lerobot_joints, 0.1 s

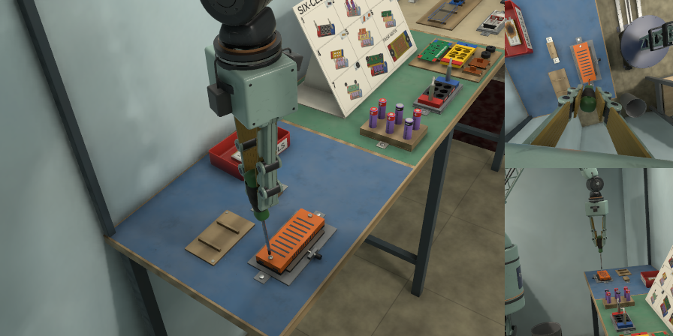R joints -11 31 127 0 21 124, 609 115 202, 0 0 -100, -92 38 0, 30. Torso joints 220. Base. Camera 186 601 771, 52 -58 -63, -78 -61 -8
{"j1.pos": -11.2, "j2.pos": 31.2, "j3.pos": 127.3, "j4.pos": 0.1, "j5.pos": 21.2, "j6.pos": 123.7, "grip.pos": 17, "t1.pos": 220.2, "forward.pos": 0.0, "left.pos": 0.0, "turn_left.pos": 0.0}

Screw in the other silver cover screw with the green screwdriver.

{"j1.pos": -11.3, "j2.pos": 31.2, "j3.pos": 127.3, "j4.pos": 0.2, "j5.pos": 21.5, "j6.pos": 104.6, "grip.pos": 0, "t1.pos": 220.2, "forward.pos": 0.0, "left.pos": -0.1, "turn_left.pos": 0.0}
